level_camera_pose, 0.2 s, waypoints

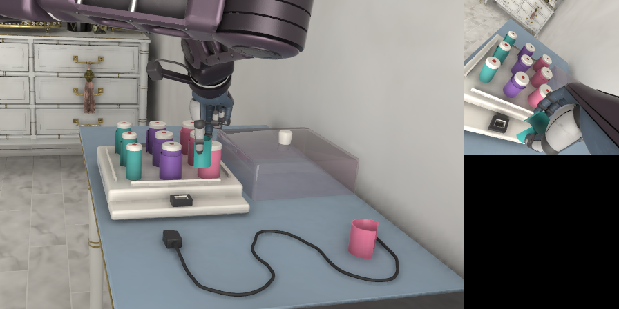R -31 282 956, 1 100 0, 7 -1 100, 26, tips 14 19 104, 21 58 105, 5 58 105, -9 35 47, -18 35 43. Base. Camera 418, 2 30 95, 100 -7 0
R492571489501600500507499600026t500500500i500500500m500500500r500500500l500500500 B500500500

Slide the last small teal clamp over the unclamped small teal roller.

R472566501500600501475499597012t502518495i498491497m500492497r501499501l501499501
